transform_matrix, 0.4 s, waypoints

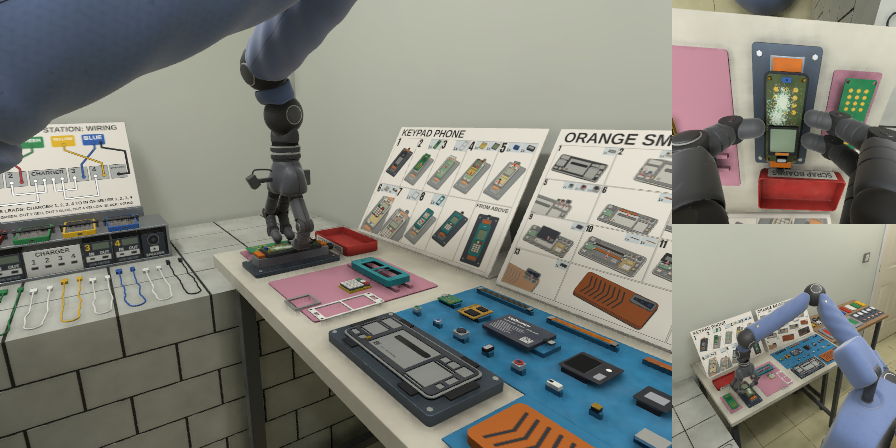R 690 39 42, 0 1 -100, 17 98 2, 43, tips 0 -34 158, 15 32 160, -15 32 161. Base. Camera 209 -685 303, 62 74 -25, 76 -65 -3
matrix: -0.985 0.174 0.003 0.690 0.174 0.985 0.015 0.039 -0.001 0.015 -1.000 0.042; gripper: 0.043; thumb: 0.000 -0.034 0.158; index: 0.015 0.032 0.160; middle: -0.015 0.032 0.161
base: 0.000 0.000 0.000

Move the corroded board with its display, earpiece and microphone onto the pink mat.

matrix: -0.985 0.174 0.004 0.690 0.174 0.985 0.016 0.039 -0.001 0.016 -1.000 0.041; gripper: 0.033; thumb: 0.000 -0.028 0.158; index: 0.015 0.027 0.159; middle: -0.015 0.026 0.160
